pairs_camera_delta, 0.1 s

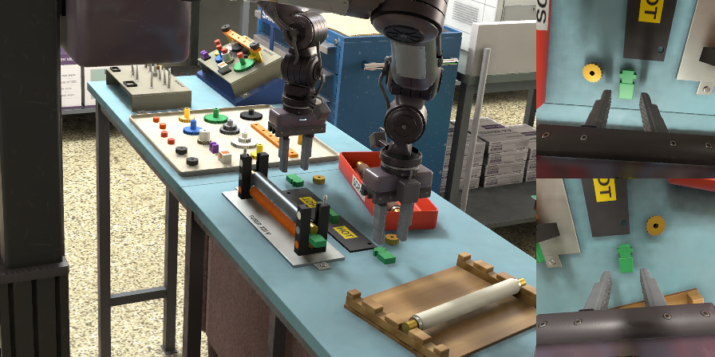R 210 97 1540, -7 93 37, 91 -10 41, 38. L 54 -29 1866, -6 93 37, -91 10 -40, 38. Base. Camera 706, 6 -93 -37

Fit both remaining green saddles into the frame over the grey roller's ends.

R: position x=+0 y=+13 z=+5 rotation rx=+0.0 ry=+0.2 rz=-0.3 | L: position x=+0 y=+0 z=+0 | base forward=+0 left=+0 turn_left=+0.0
